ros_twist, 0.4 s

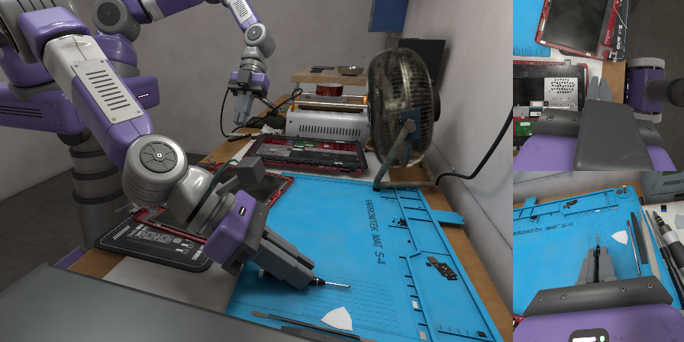R 725 -416 22, 83 9 -54, 10 -99 0, 10. L 500 -5 100, -5 -57 -82, -100 9 0, 3. Camera 754 -728 298, -25 88 -41, 96 28 2

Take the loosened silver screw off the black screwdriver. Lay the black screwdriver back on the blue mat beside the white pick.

right_twist: {linear: {x: 0.000, y: 0.000, z: 0.000}, angular: {x: 0.00, y: 0.00, z: 0.00}}
right_gripper: {position: 0.022}
left_twist: {linear: {x: 0.000, y: 0.000, z: 0.000}, angular: {x: 0.00, y: 0.00, z: 0.00}}
left_gripper: {position: 0.006}
